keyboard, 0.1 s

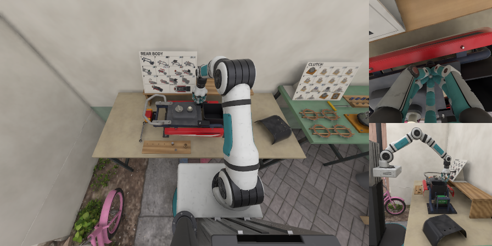R 111 712 664, 0 100 0, 37 0 -93, 7, tips 0 -12 147, 12 -4 146, 7 9 147, -6 9 147, -11 -3 146. Base. Head 0 57. Camera 906, 0 84 54, 100 0 0

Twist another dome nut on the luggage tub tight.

> x7 thumb 0 -6 2 index 7 -3 4 middle 4 7 4 ring -3 7 4 little -7 -1 3
